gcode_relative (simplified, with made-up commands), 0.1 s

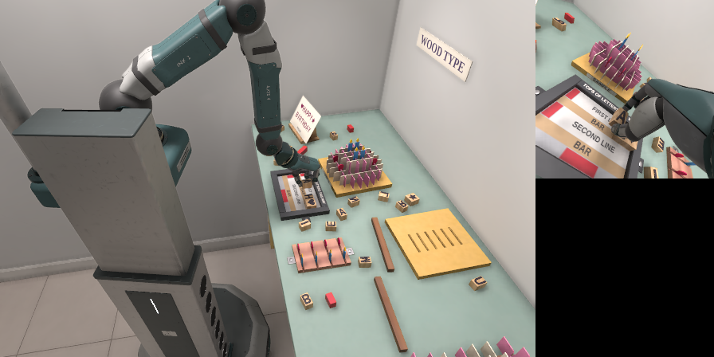R 234 -423 66, 9 -1 -100, 24 -97 3, 15, tips 15 26 124, 15 67 125, 7 45 62. Base. Camera -608 -423 824, 74 11 -66, 11 -99 -5

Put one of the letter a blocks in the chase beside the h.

G91 G1 X-1.2 Y-1.2 Z-3.7 A0.0 B1.0 C0.5 S0.6
